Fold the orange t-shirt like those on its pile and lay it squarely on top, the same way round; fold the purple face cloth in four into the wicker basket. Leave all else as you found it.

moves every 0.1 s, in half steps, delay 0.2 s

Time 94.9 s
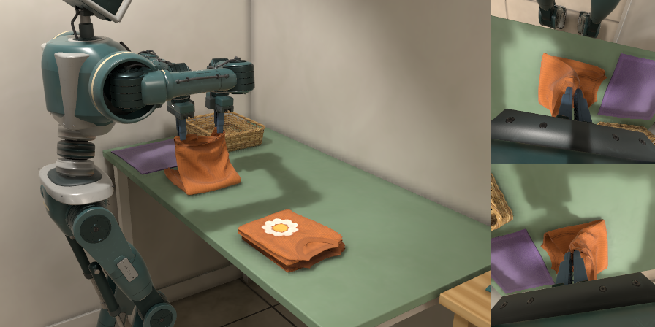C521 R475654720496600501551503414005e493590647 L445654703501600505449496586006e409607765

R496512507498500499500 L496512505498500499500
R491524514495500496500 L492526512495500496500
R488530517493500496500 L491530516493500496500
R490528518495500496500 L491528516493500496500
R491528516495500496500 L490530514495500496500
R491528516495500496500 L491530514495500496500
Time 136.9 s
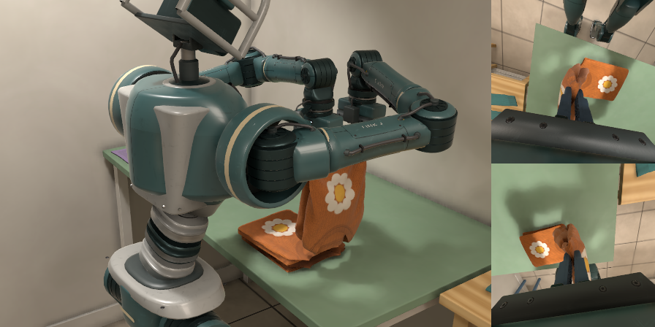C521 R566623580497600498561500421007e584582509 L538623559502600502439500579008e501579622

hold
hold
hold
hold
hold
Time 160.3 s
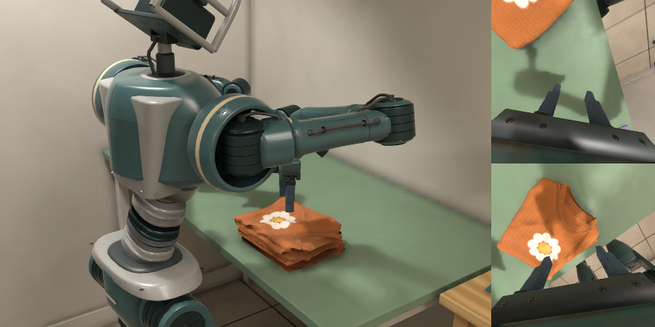C521 R524656583500600499510500401084e571586527 L489654651495600507401494513046e420593669

R493504531506472502500 L499504523504492501500
R493504538506468502500 L498504529506490502500
R493502538508466502500 L499504529506490502500
R493502538508466502500 L500506527506490500500
R493504538508466502500 L500506527506490500500
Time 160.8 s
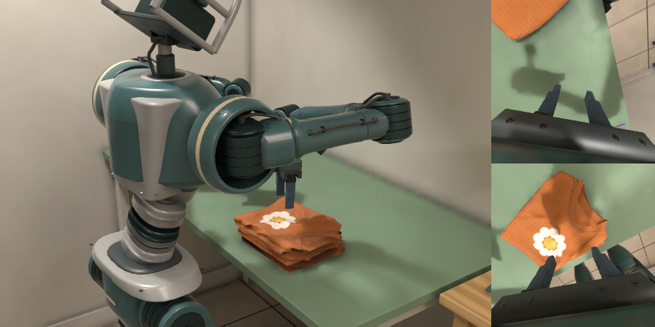C521 R523657591498600504533504406054e569586531 L489655656493599510400493505046e420593669

R493504538508468500500 L499504529506490502500
R493504538508468500500 L500504527506490502500
R493502536508468500500 L500504527506492500500
R491502535508468500500 L500506527506492500500
R493504538509468499500 L498506527506490500500
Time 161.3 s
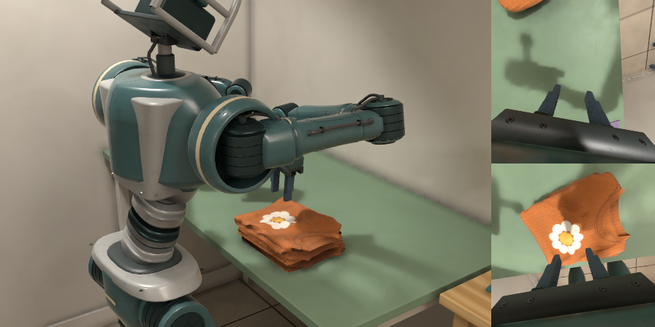C521 R521658600495599509558510419047e567589536 L489656663492599515400492497046e420594669

R493504538509468499500 L500504527506490500500
R493504536509468499500 L499504529504490499500
R493504536509468499500 L500504527504490499500
R493504538509468497500 L500504527506490500500e502492501
R493502538509466497500 L500504527506492500500
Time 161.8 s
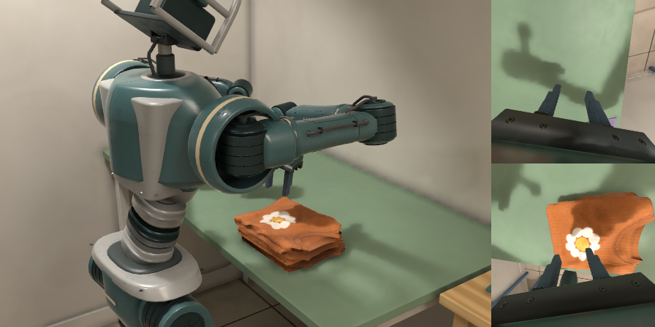C521 R519659610493599515580515442047e564591541 L489658671490598519401493487046e420594669

R493502538509466497500 L499504529506492500500
R493504538509468497500 L498506527506490502500
R493504538509470497500 L500504527506490500500
R493502536511468497500 L500504527506492500500
R493502536512468495500 L499504529506492500500
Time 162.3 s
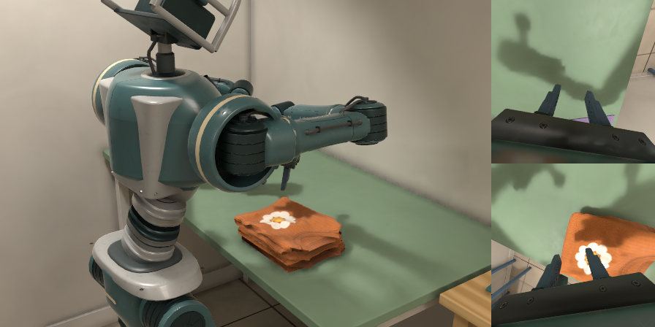C521 R517660620490597520594516471047e560593547 L488659678488597523403493478046e421594669

R493504538510468495500 L500504527506490500500
R493504538510468495500 L500504527507490498500
R493502538510468495500 L500504527507492498500
R493502536512470493500 L500504527506492500500
R491504535512470493500 L500504527506490500500
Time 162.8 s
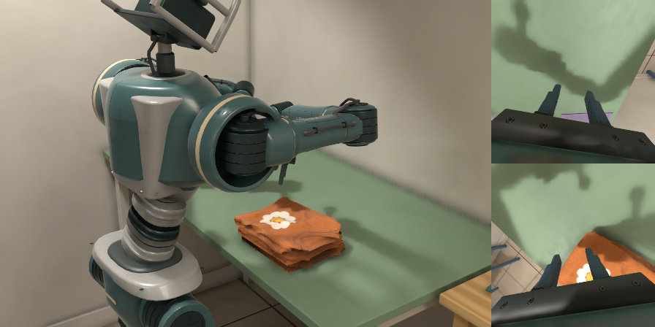C521 R515661631487596526599513502047e557595552 L488660686487595528405496469046e422594669

R493504538511468493500 L499504529507490498500
R493502538511468493500 L500504527507492498500
R493502538512470493500 L498506527506492500500
R494504534511472493500 L499506525506492500500
R496502520506482494500 L499502516504494499500
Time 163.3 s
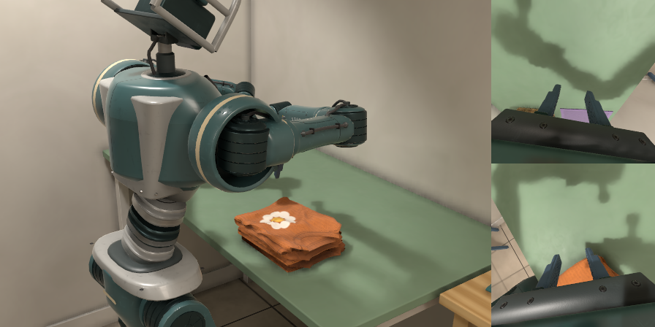C521 R513662642485593533594503535047e552598556 L488661694484593533408499460046e424595669

hold
R500498500502500501500
R502500501
hold
hold
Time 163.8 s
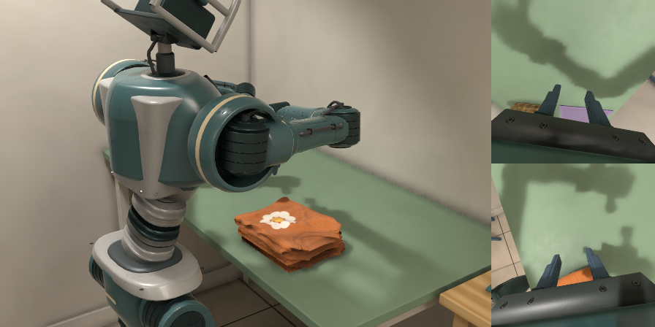C521 R513662644484593534591500542047e550598558 L488662696484593534409500458046e424595669

B500502500
B501504501
B501508502
B501511502
B502514502
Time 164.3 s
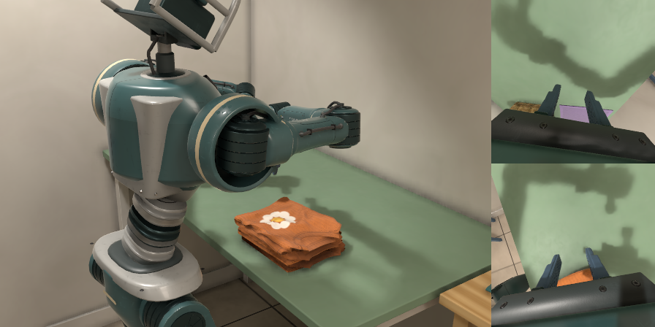C521 R512662645484593534591500542047e550598560 L487662697484593534410500457046e423595671

B502516503
R500500500 B503519504
B503522505
B503525505
B503527505
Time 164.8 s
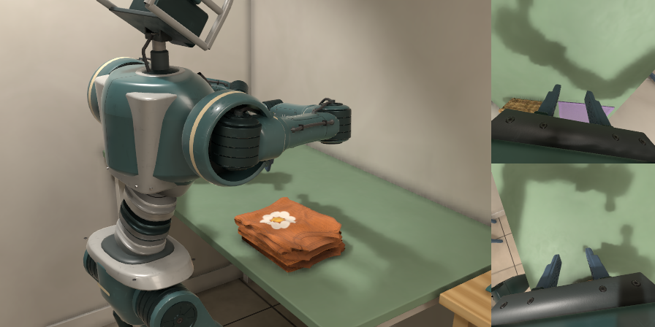C521 R506662654484593534590500543047e544598569 L481662706483593534410500456046e416595679

B504529506
B504532507
B504533507
B505534507
B505536507
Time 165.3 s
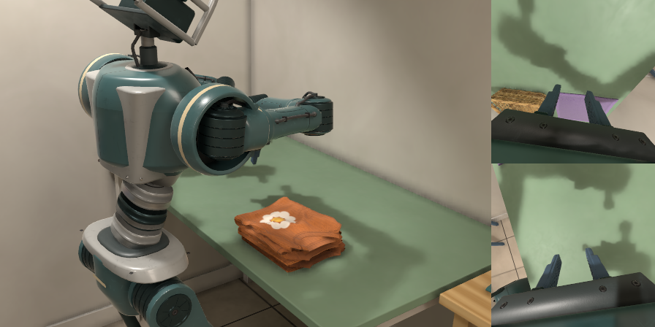C521 R495662669483593534589500545047e535598585 L469662720483593533411500454046e404595692

B505537507
B505539507
L500500500 B505539508
B505539508
B505539508
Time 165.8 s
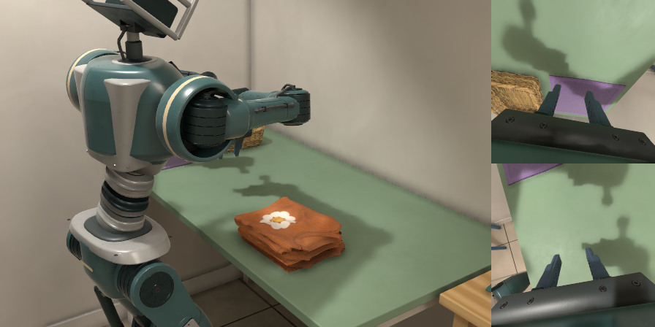C521 R480662690482593533588500548047e523598606 L451662740482593533413500452046e389595709

B505539508
B505538508
B505537507
B504537507
B504536507
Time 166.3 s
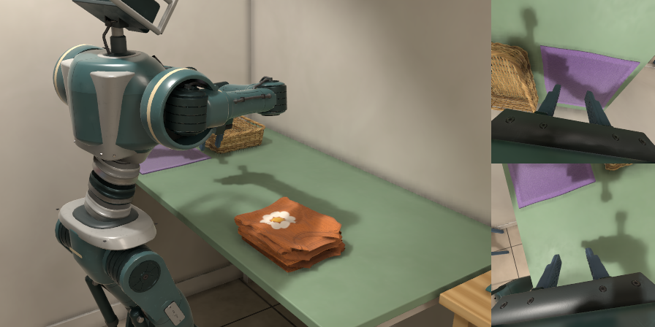C521 R465662707481593533586500551047e510598626 L436662756481593532414500449046e373595725

B504534507
B505532507
B504531506
B504529506
B503526505
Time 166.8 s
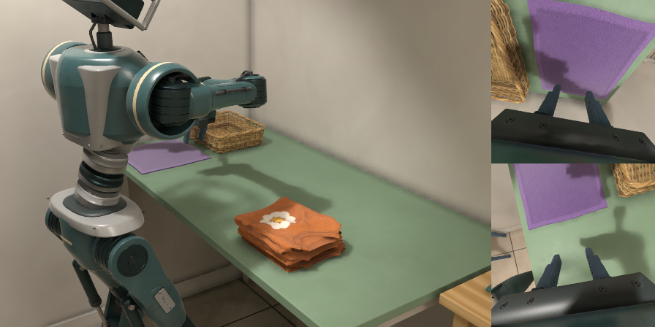C521 R450662725480593532585500553047e498598644 L419662774480593532415500447046e359595739

B503524505
B503522504
B503519504
B502516503
B502513503
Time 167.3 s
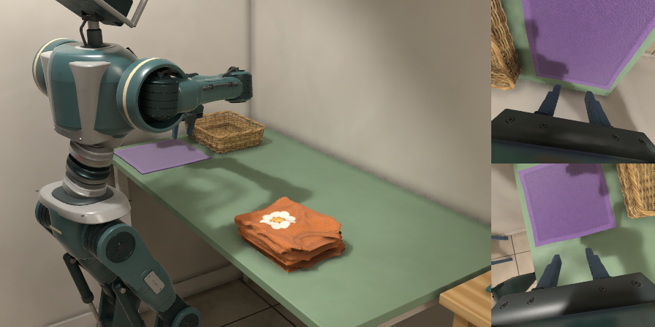C521 R440662736479593532584500555047e490598655 L408662784479593531416500445046e349595748

B501510502
B501507501
hold
hold
hold
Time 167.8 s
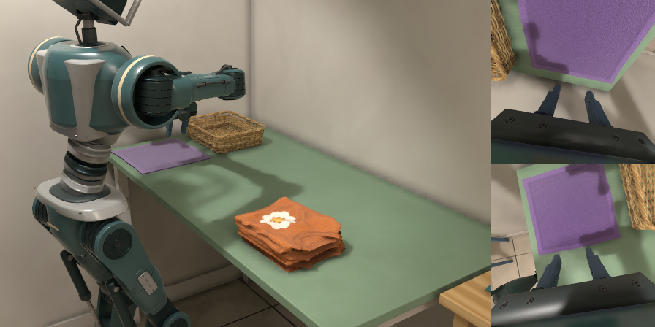C521 R436662740479593532583500555047e486598660 L404662788479593531417500445046e345595752

hold
hold
R498522508500498500500 L496522505
R496542513 L492542512500498500500
R493550517500498500500 L489552515
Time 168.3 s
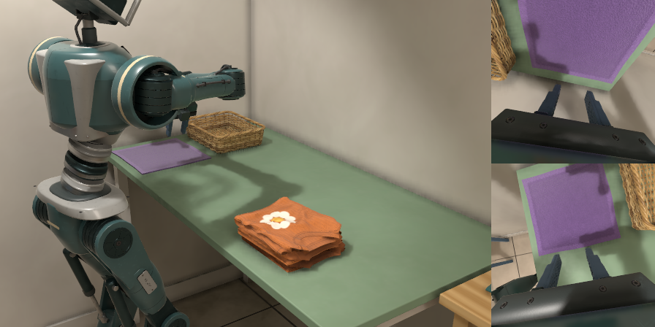C521 R436663741479593532583500555047e486599660 L404663788479593531417500445046e345596752

R495548515500498500500 L490548514500498500500
R494544513500496500500 L490544512500496500500
R494540513 L493540510
R494538513 L493538510
R496534511 L493534510
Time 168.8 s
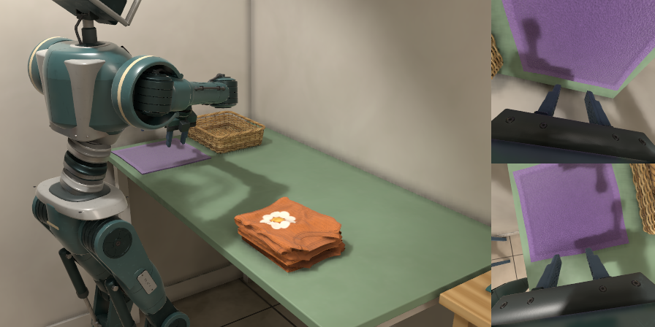C521 R435675744478593531582500558047e479607663 L402675792478593530418499442046e347601751

R495530509 L495532509
R495530509500498500500 L496528507
R495528509 L494526506
R495526509 L493526508
R495522509 L496524507500498500500e510502501
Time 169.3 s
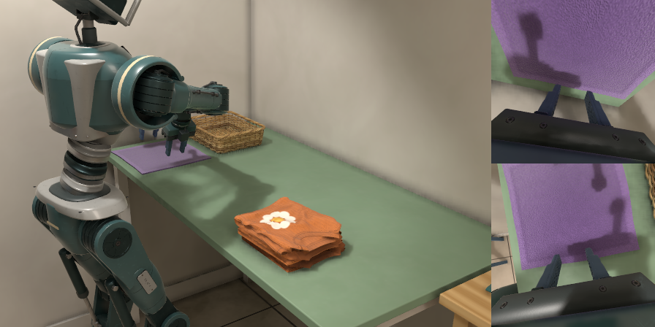C521 R434685747478593530581500558047e473613664 L400685794478593530418500442046e348605751

R496522507 L496522507
R496518507 L496518507
R496516505 L496516505
R499508504 L499508502
L500502500
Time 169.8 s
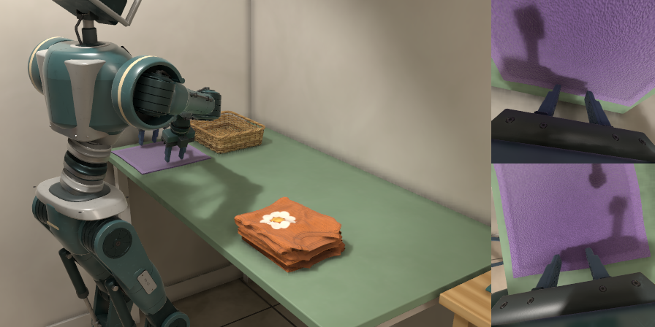C521 R432690749478593530581500558047e467616665 L399690796478593530419499442046e350606751

hold
L500500500
hold
R500502500 L500502500
R499504502 L499506502
R498506501 L499506502
R498506501 L498506501
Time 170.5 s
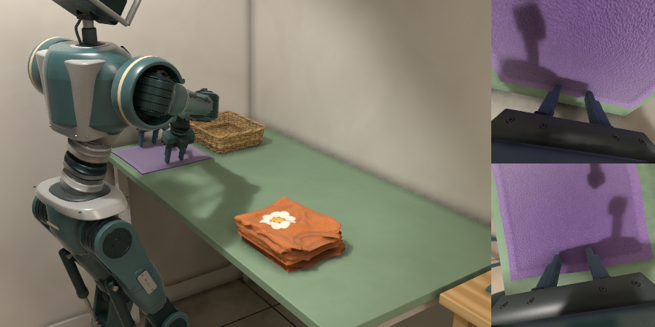C521 R432691749478593530581500558047e466616665 L399692796478593530419500442046e350607751

R499506502 L497506503
R499506502 L497508503
R499504502
R497506503
hold
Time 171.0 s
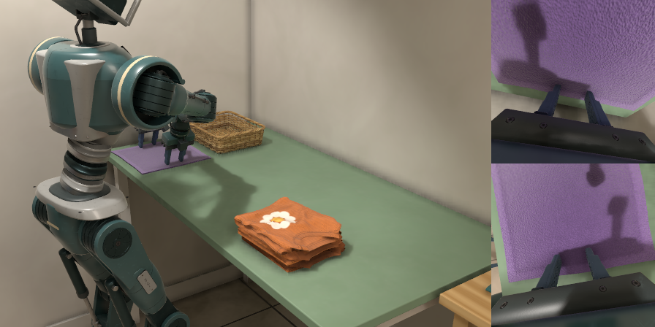C521 R432693750478593530581500558047e465617665 L398692797478593530419500442046e351607751

R499506502 L498508501
hold
hold
hold
R500506500500500500490 L498508501500500500490
R500506500500500500490 L498508501500500500490
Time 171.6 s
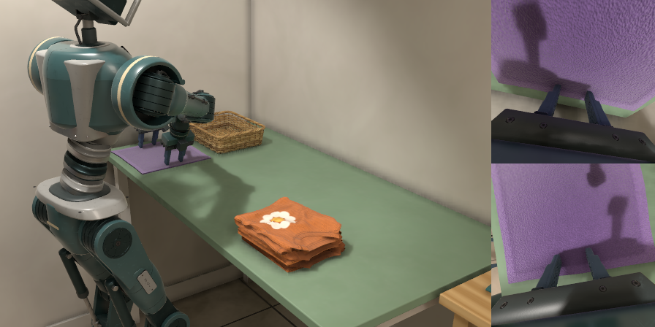C521 R432693750478593531581500558047e464617666 L398692797478593530419500442046e351607751

R502506501500500500490 L498508501500500500490
R502506501498500499490 L498508499500500500490
R502508501498500499490 L498508499500500500490
R500508500500500500490 L498508499498500501490
R500506500500502500490 L498508499498500501490
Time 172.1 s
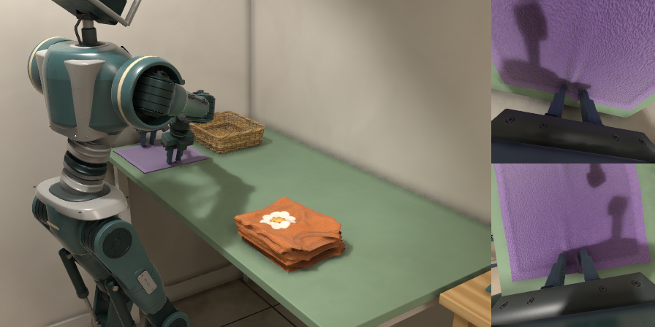C521 R431693750478593531581500559020e464618666 L398692797478593531419501442022e350607751

R502508501498502499491 L500508500500500500491
R502508501498500499493 L498508499500500500492
R502508499
hold
hold
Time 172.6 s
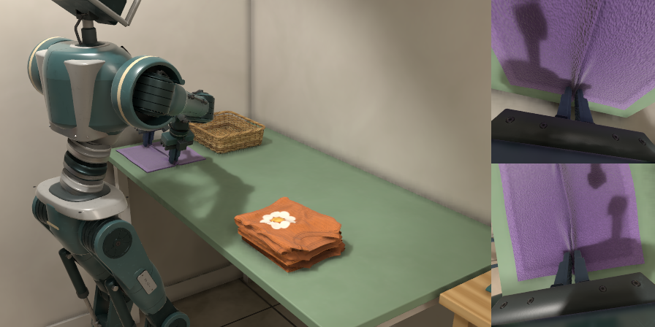C521 R431693750478592531581500558007e464618666 L398692797478593531419501442008e350607751

hold
hold
hold
hold
L498510499
hold
R502510499
L496508499
hold
hold
R502508499
L498510499
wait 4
R502510499 L498508499
hold
hold
R502508499
L498510499
hold
hold
R502510499
L498508499
hold
hold
R502508499 L498510499
hold
hold
L498508499
R502510499
hold
hold
R502508499 L498510499
hold
hold
hold
R502510499
L498508499
hold
hold
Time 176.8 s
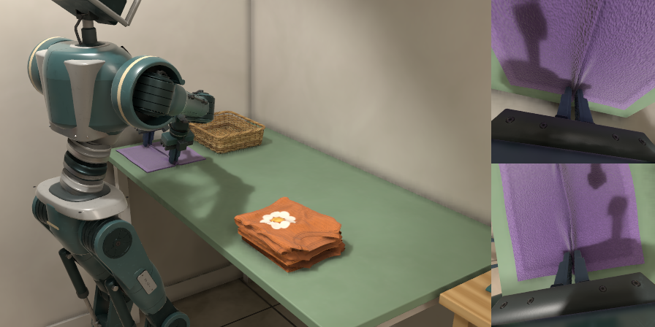C521 R431693750478592531581500558007e464618666 L398692797478593531419500442008e351607751

R502508499 L498510499
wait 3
R505494497 L499496498498502501500
R508482494498502499500 L501484496
R508472494 L504474495
R507468492 L505468491
R509466490501500498500 L507466492
R509468490499500498500 L509468492
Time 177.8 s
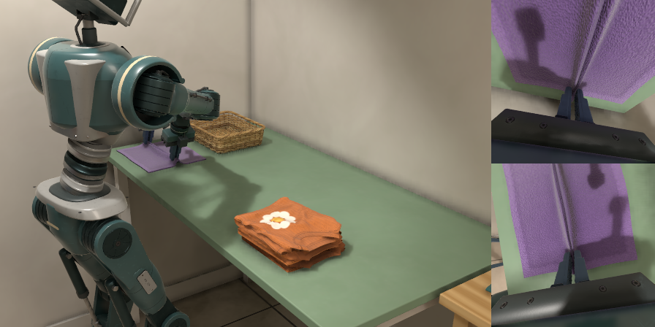C521 R433686749478593531582500558007e469614665 L399686795478593530418499442008e349605751

R511466491 L511466491
R512464489 L512462489501500498500
R515460486499500498500 L516460488
R519460485 L519460487501500498500
R521460486501500498500 L522460488499502498500
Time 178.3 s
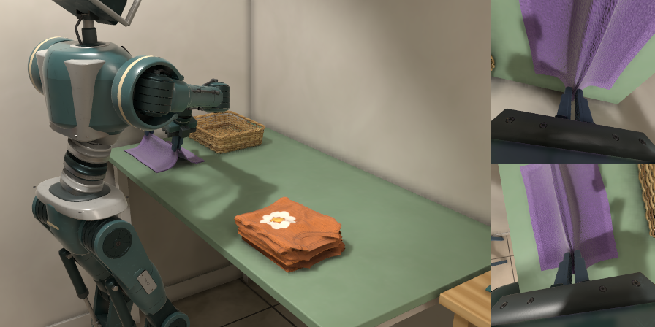C521 R436677746480593530582499558007e477608664 L402677793479593530418500442008e347602751

R523460486501502496500 L523462486499502496500e503482503
R526462485499502496500 L526462485e507480504
R526466483499502496500 L526466483501500496500
R529470482499500496500 L530470484499500496500
R531472482499500496500 L531472482499502496500
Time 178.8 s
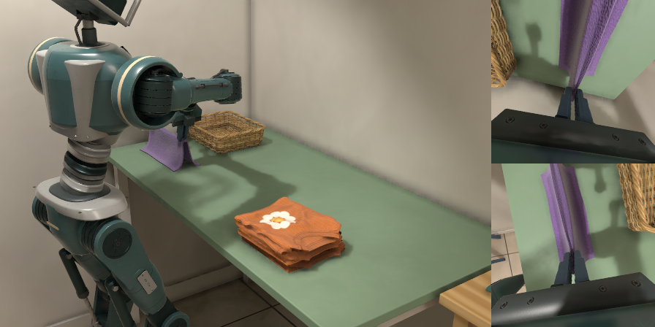C521 R443666741484594531583495556007e486600660 L410666788483594531418504443008e348598752

R532478478499502496500 L533476481499502496500
R536480478499502496500 L538480478499502496500
R541482475497502495500 L543482476499502496500
R546482472498502493500 L547482475498500493500
R551482470498502493500 L552482472498502493500
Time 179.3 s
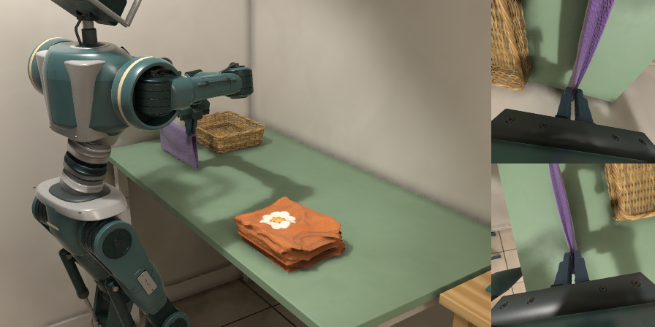C521 R453659735489595530583492555007e494595655 L420660782488595530417507445008e353596753

R553484470496500493500 L552484472498502493500
R553488470496502493500 L555488471498502493500e535494500
R553490470496502493500 L555492471499502491500
R553492470499502491500 L552494472499502491500
R551496472499502491500 L552496474498502493500
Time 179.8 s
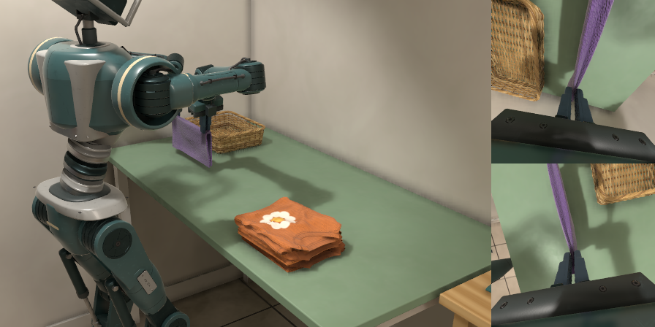C521 R468655727496596528583488554007e502590646 L435656774495596528417512446008e362596753

R550498473496502493500 L552498474498502493500
R549500475496502493500 L549500475498502493500
R547500477498502493500 L547500477498502493500
R547502477498502493500 L547500477498502493500
R547502477498502493500 L549502477498502493500e533498493
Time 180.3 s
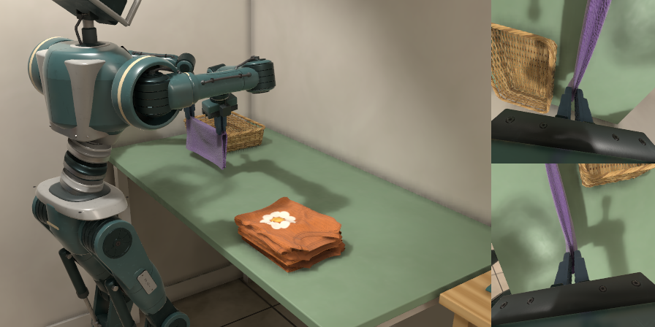C521 R480655720502597526583484553007e508588638 L448656768501597526417515447008e372597752

R545502476498502493500 L548504479498502493500
R545504476498502493500 L548504479499502491500
R542506479498502493500e510492480 L544506480498502493500
R527504487497502495500e506492487 L526502489499502496500
Re500496500 L509500497
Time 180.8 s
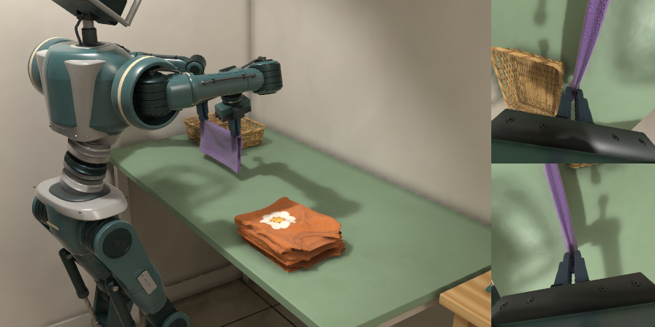C521 R493656713509597524583480552007e511587632 L462657761508597524417520448008e382598749

hold
hold
hold
hold
hold
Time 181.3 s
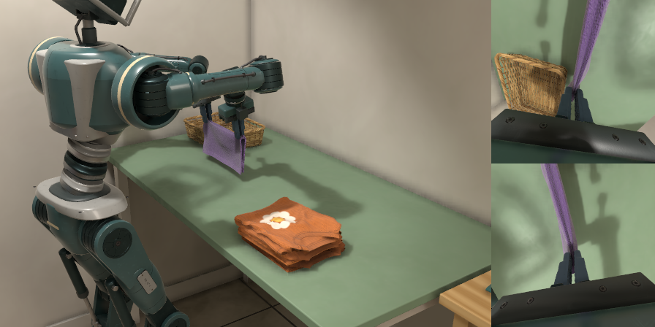C521 R493656713509597523583479552007e511586631 L462657761509597524417520448008e382599749

hold
hold
hold
hold
hold
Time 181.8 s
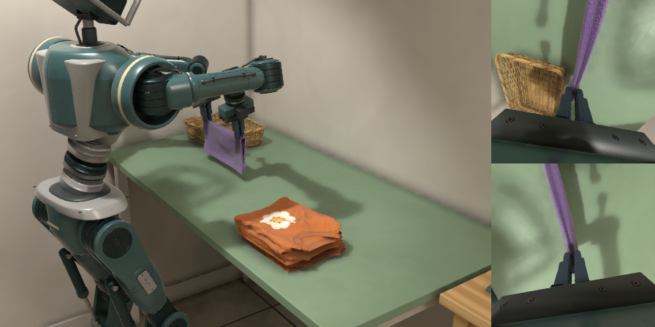C521 R493656713509597523583479552007e511586631 L462657761509597524417520448008e382598749

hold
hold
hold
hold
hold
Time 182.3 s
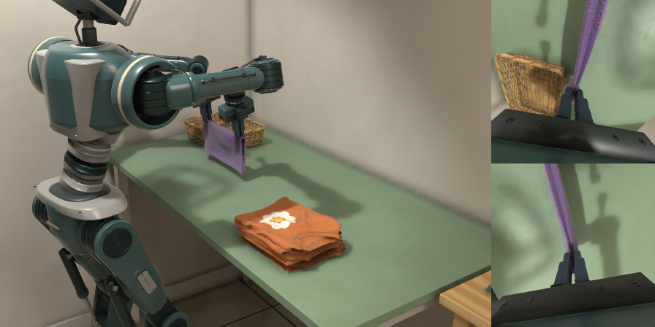C521 R493656713509597523583479552007e511586632 L462657761509597524417520448008e382598749

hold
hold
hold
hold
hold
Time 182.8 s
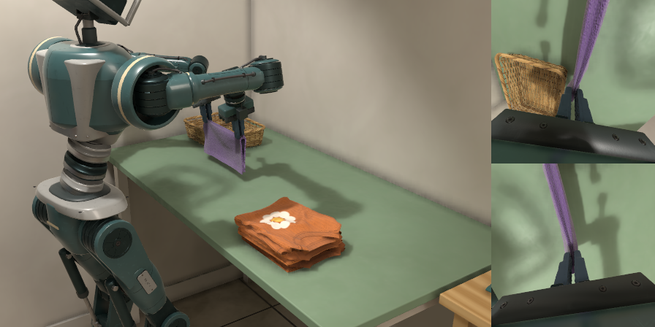C521 R493656713509597523583479552007e511586632 L462657761509597524417520448008e382598749

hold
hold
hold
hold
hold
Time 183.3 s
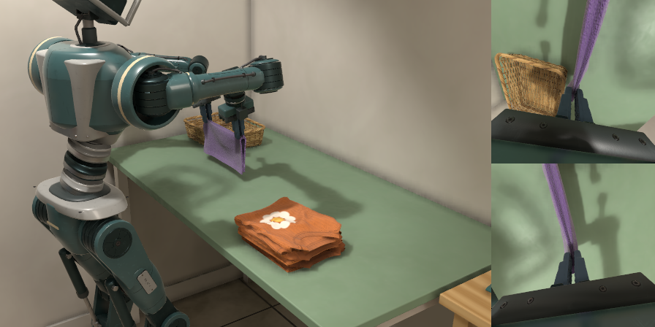C521 R493656713509597523583479552007e511586631 L462657761509597524417520448008e382598749

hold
R492508493502500499500 L492506493501500498500
R483518488503500497500 L481514488501500496500
R477520485501500496500 L476518484501500496500
R476518484501500496500 L477518485501500496500
R476518484501500496500 L477518485501500496500
R476518482501500496500 L476518484501500496500
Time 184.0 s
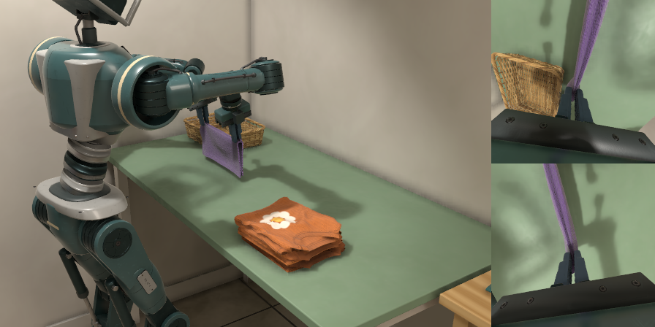C521 R489660710512596525583477551007e512587631 L457660758512596525417523449008e377601750

R476518482501500496500 L476518484
R476518484 L474518484499502498500
R474518484501500498500 L474518482499502496500
R472516481501500496500 L472518481
R472516481 L472516483501500498500e474502503
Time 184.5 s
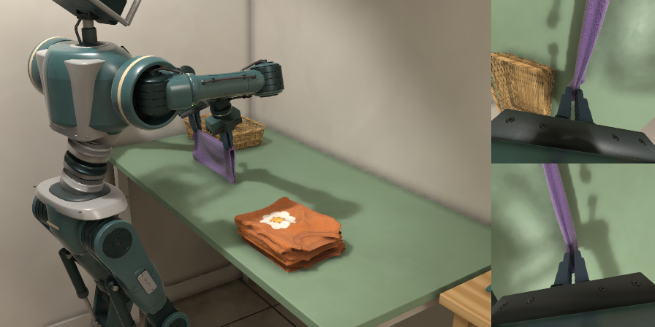C521 R483665706514596526582474551007e512589631 L451664754515596525418526449008e369603751

R472516481501500498500 L470516480501500498500e472502502
R470516480501502498500 L470516480501500496500e473504500
R470518480 L470518480
R472518481499500498500 L472518481499500498500
R472518481499500496500 L472518481
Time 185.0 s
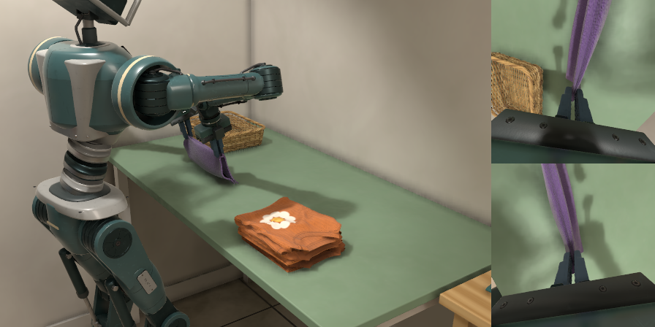C521 R475669701517595527582472550007e511592633 L443669749517595526418529450008e361604752

R472518481 L472518483
R474520484 L474520484501500498500
R476522484501500498500e492512512 L476522484
R476524482e489510515 L474524484499500498500
R476524484499500498500e489514515 L476524484
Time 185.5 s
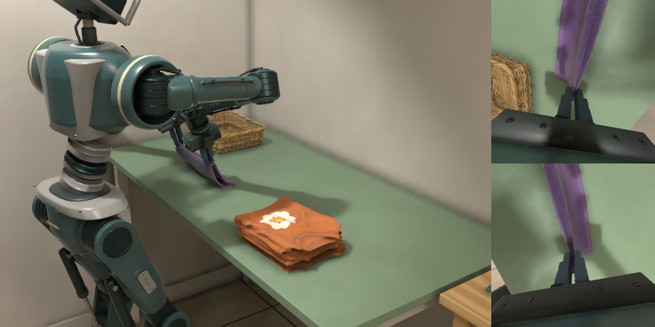C521 R466675696519595526581470550007e509596636 L435675744519595526419530450008e355607751

R476524484 L477524485
R479522485 L479522485
R481522486 L479522487
R481520488 L481520488499500498500
R481518488499500498500 L481520488
